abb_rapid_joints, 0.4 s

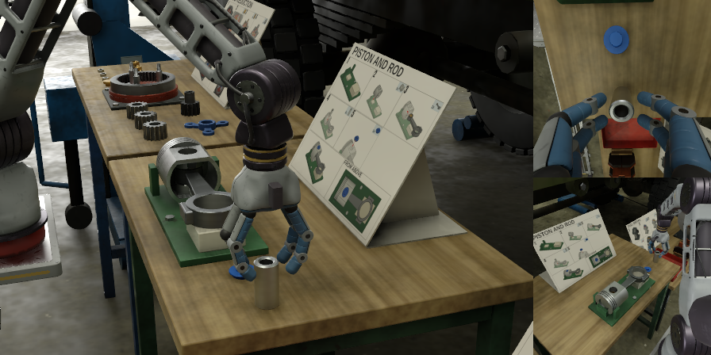R joints 49 31 97 0 52 -49, 672 -430 69, 0 0 -100, 100 1 0, 42, tips 18 -29 147, 18 29 147, -18 30 146, -18 -30 147. Torso joints 375. Camera 375 -1380 572, 28 89 -35, 95 -31 -2
MoveAbsJ [48.7,30.6,97.1,-0.3,52.3,-48.8], vmax, fine, tool0;
g_MoveTo 42.1;
Set_thumb [18.2,-28.9,146.6];
Set_index [18.4,29.2,146.6];
Set_middle [-18.4,30.1,146.4];
Set_ring [-18.4,-29.6,146.5];
Set_torso [374.7];

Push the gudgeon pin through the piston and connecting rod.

g_MoveTo 12.6;
Set_thumb [18.2,-14.8,146.6];
Set_index [18.4,14.9,146.6];
Set_middle [-18.4,15.8,146.4];
Set_ring [-18.4,-15.3,146.5];
